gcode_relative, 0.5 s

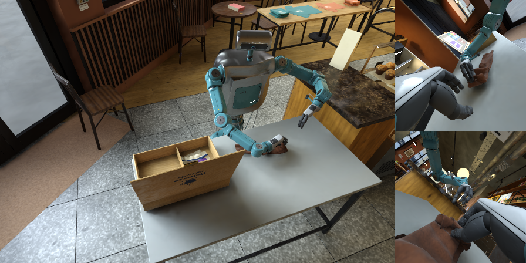R 552 61 56, -8 73 -68, -7 68 73, 2, tips 17 35 125, 16 53 126, 4 51 126. L 507 208 133, 14 -27 -95, -45 84 -31, 45, tips 15 -17 124, 21 -77 125, 4 -77 125. Base. Camera 1339 -750 1162, -68 21 -70, 31 95 -2

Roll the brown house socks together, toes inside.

T1 G91 G1 X-2.3 Y10.4 Z-16.9 A2.7 B0.2 C3.0 S0.0
T2 G91 G1 X0.0 Y0.0 Z0.0 A0.0 B0.0 C0.0 S45.3
